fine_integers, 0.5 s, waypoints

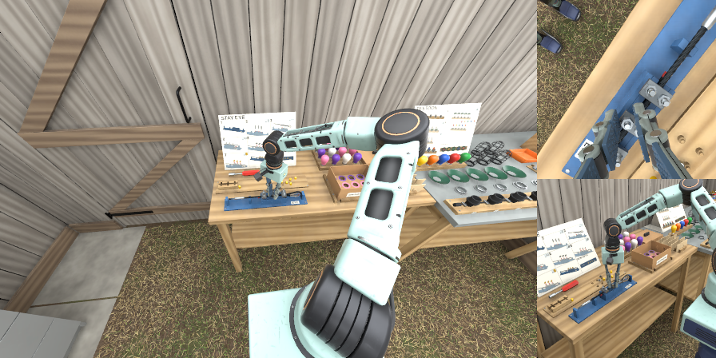R 511 45 82, 1 0 -100, 65 76 1, 20. Base. Camera -1 126 725, 68 -8 -73, -12 -99 0
51078,4515,8150,10842,29415,76,1966,0,0,0

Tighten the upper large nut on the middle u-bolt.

50883,3638,8173,-5838,30835,2,1822,0,-2,0
